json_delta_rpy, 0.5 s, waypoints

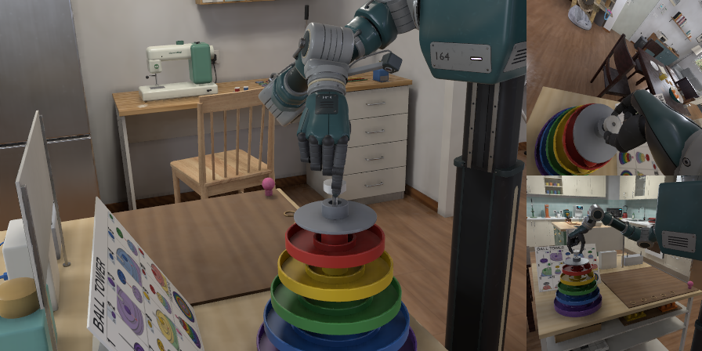R 563 83 313, -1 0 -100, 77 64 0, 17, tips 15 25 124, 15 68 125, 6 45 63, -10 43 56, -22 42 51. Base. Camera 1191 636 616, -62 -71 -33, -74 67 -5

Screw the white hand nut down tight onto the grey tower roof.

{"arm": {"position": {"x": -0.9, "y": -0.8, "z": -11.5}, "grip": 0.02, "thumb": {"thumb_x": 2.1, "thumb_y": 21.8, "thumb_z": -6.2}, "index": {"index_x": 3.0, "index_y": -22.4, "index_z": -7.1}, "middle": {"middle_x": 0.0, "middle_y": -0.4, "middle_z": 0.0}, "ring": {"ring_x": -0.3, "ring_y": -0.5, "ring_z": -0.6}, "little": {"little_x": 0.7, "little_y": -0.8, "little_z": -0.1}}, "base": {"forward": 0.0, "left": -0.1, "turn_left": 0.0}}
